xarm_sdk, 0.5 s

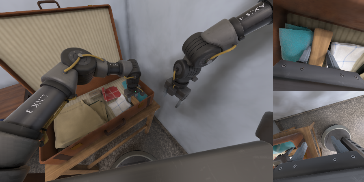R 394 -247 187, 0 1 -100, -90 -43 0, 81. L 539 -47 39, 0 0 -100, -46 89 0, 49. Base. Head -9 49. Camera 128 -12 602, 65 -10 -75, -15 -99 0
right.set_servo_cartesian([393.8, -246.8, 186.9, 180.0, 0.5, -64.8])
right.set_gripper_position(625)
left.set_servo_cartesian([539.0, -47.0, 39.5, 179.9, 0.0, -152.5])
left.set_gripper_position(379)
base.move(0.0, 0.0, 0.0)
head.move(-8.6, 48.8)

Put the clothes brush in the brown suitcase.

right.set_servo_cartesian([393.7, -246.6, 186.9, 180.0, 0.5, -64.8])
left.set_servo_cartesian([542.3, -53.7, 35.7, 180.0, 0.1, -152.5])
left.set_gripper_position(275)
